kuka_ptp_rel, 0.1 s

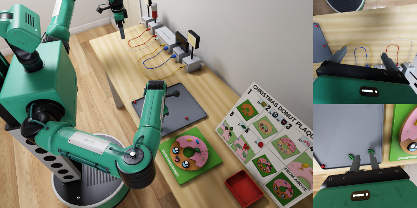R joints 101 40 -104 114 -86 80 56, 515 -148 66, 0 -1 -100, 30 -95 1, 30. L joints 147 69 -123 122 116 -98 49, 421 354 260, 0 0 -100, 0 100 0, 110. Torso joints 564. Base. Camera 425 -756 925, 9 63 -77, 98 -20 -6

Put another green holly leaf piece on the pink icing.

R: PTP_REL {A1 -0.69, A2 -1.49, A3 0.13, A4 0.99, A5 -0.94, A6 -0.50, A7 -1.98}
